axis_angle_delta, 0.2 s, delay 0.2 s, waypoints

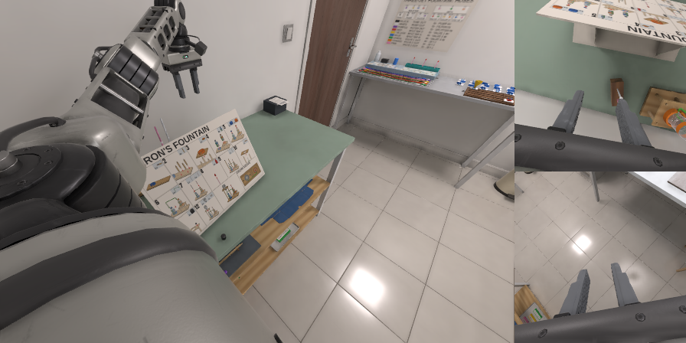R 340 -446 402, 47 -33 -82, -57 -82 0, 31. L 392 675 340, -1 1 -100, -100 -8 1, 46. Base. Head 45 43. Camera 102 58 574, 51 51 -69, 71 -71 0

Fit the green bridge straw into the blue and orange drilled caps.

right position: -0.3 0.0 0.1; rotation: -0.03 -0.99 0.11 0.2
left position: -0.2 -0.1 0.2; rotation: 0.00 -0.87 -0.49 0.3
base: -14.7 0.0 0.0
head: -0.1 0.0
